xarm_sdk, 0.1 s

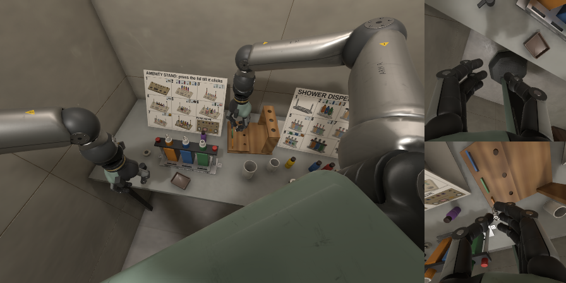R 524 -353 157, -1 -1 -100, -76 -64 2, 7, tips 0 -11 144, 23 7 145, 0 14 147, -23 10 145. L 437 118 173, 1 1 -100, -22 -98 -1, 30, tips 0 25 145, 23 -30 147, 0 -22 147, -23 -30 146. Base. Head -26 55. Camera 120 -33 744, 52 -25 -82, -43 -90 0
right.set_servo_cartesian([523.5, -352.9, 157.5, 178.9, -0.1, -49.9])
right.set_gripper_position(48)
right.move_thumb(0.0, -11.3, 144.1)
right.move_index(23.0, 6.7, 144.9)
right.move_middle(0.0, 13.5, 146.9)
right.move_ring(-23.0, 9.7, 144.8)
left.set_servo_cartesian([436.9, 118.0, 172.9, -179.6, -0.3, -12.7])
left.set_gripper_position(200)
left.move_thumb(0.0, 24.9, 144.7)
left.move_index(23.0, -30.3, 146.6)
left.move_middle(0.0, -22.4, 147.0)
left.move_ring(-23.0, -30.2, 146.3)
base.move(0.0, 0.0, 0.0)
head.move(-25.6, 55.0)

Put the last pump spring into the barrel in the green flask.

right.set_servo_cartesian([513.8, -309.3, 186.4, 180.9, 0.4, -49.9])
right.set_gripper_position(0)
right.move_thumb(0.0, -6.1, 141.3)
right.move_index(23.0, 6.9, 144.8)
right.move_middle(0.0, 5.5, 144.1)
right.move_ring(-23.0, 10.2, 145.3)
left.set_servo_cartesian([437.2, 117.9, 173.1, -179.6, -0.3, -12.7])
left.set_gripper_position(201)
left.move_thumb(0.0, 24.8, 144.8)
left.move_index(23.0, -30.3, 146.5)
left.move_middle(0.0, -23.0, 147.4)
left.move_ring(-23.0, -30.3, 146.2)
base.move(0.0, -0.1, 0.0)
